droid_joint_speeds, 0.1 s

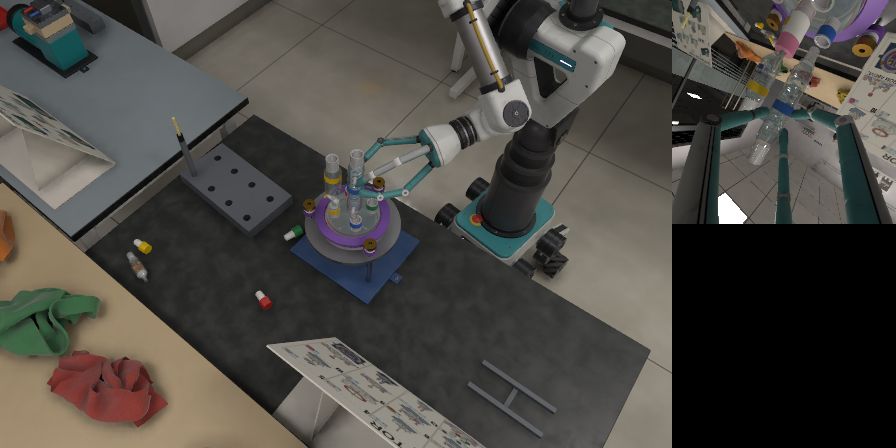R joints 150 2 -125 117 -119 89 -139, 643 -50 325, 92 -33 -23, 34 94 0, 33, tips 0 -32 201, 17 7 199, -16 8 200. Torso joints 222. Base. Camera 1098 409 1130, -37 -43 -82, -74 67 -2

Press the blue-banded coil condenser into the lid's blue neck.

[-0.01, 0.08, 0.05, -0.07, 0.10, -0.11, -0.14, 0.84, 0.000, 0.000, 0.000, 0.000, 0.000, 0.000, 0.000, 0.000, 0.000, 0.000, 0.000, 0.000, 0.00]
